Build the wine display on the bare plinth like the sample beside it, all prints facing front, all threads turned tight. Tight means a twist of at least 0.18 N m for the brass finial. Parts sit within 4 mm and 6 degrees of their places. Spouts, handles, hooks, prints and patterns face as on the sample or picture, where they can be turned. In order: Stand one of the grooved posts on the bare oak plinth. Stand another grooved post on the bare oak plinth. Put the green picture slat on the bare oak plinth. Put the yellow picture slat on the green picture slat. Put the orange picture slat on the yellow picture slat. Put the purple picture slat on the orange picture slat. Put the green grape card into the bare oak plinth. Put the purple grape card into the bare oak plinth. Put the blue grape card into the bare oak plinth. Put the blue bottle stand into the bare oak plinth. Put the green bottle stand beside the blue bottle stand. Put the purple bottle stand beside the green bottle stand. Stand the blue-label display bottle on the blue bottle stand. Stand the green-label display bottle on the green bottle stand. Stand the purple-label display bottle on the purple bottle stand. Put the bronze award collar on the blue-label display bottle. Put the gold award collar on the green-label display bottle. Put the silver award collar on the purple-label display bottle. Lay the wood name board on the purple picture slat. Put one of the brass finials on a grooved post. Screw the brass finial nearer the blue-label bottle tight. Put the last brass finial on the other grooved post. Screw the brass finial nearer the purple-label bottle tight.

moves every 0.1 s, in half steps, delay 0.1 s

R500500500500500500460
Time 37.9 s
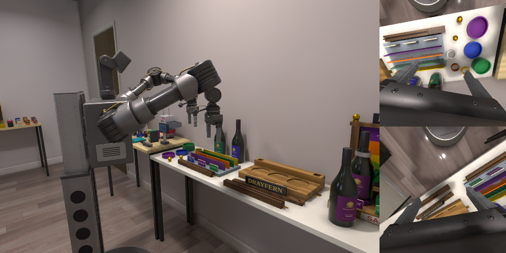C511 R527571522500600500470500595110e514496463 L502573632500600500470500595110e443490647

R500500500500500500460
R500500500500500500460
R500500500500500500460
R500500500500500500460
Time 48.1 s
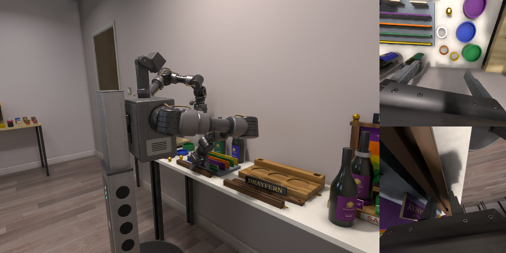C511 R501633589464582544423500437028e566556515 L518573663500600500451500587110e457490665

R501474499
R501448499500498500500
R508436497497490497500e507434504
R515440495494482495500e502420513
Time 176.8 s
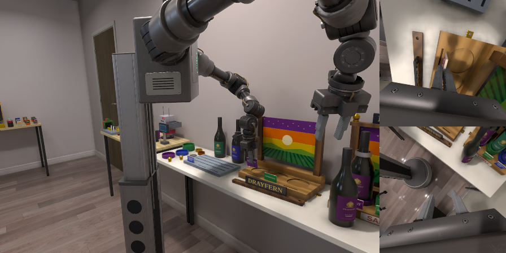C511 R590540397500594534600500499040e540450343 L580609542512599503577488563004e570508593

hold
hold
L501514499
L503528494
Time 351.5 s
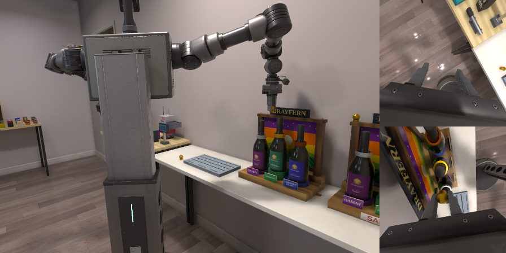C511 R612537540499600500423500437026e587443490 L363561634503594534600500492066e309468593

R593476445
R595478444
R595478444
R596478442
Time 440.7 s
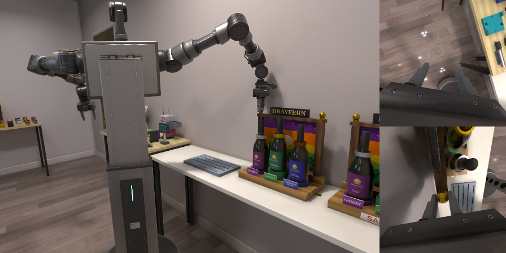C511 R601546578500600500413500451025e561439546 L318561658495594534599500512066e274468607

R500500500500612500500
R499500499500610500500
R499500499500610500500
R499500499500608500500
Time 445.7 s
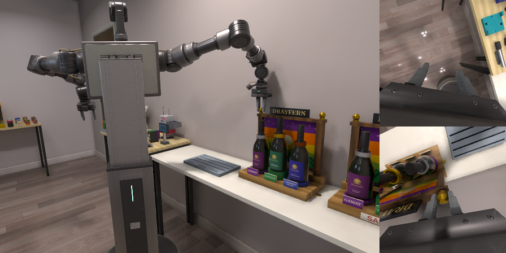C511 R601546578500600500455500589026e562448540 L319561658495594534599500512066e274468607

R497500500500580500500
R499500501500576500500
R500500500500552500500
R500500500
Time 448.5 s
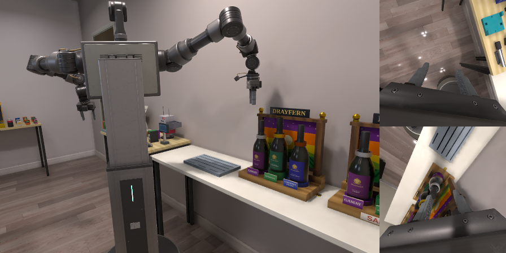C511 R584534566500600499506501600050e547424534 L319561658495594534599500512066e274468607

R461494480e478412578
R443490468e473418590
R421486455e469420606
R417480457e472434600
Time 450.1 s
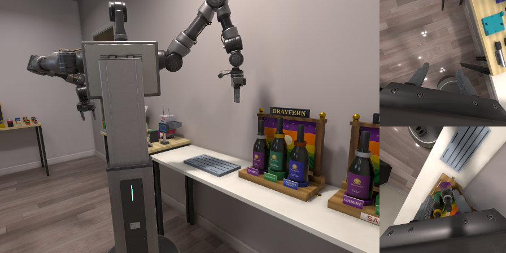C511 R562530556500600500506500600050e540401563 L318561658496594534599500512066e274468607

hold
hold
hold
hold
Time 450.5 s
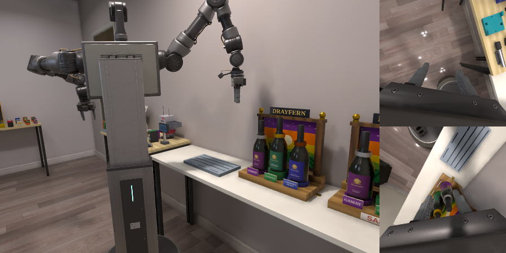C511 R562530556500600500506500600050e540401563 L318561658495594534599500512066e274468607

hold
hold
hold
hold
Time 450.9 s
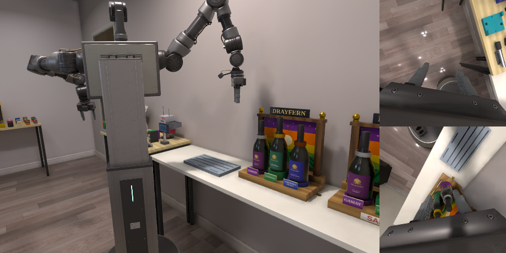C511 R562530556500600500506500600050e539401563 L318561658495594534599500512066e274468607

done
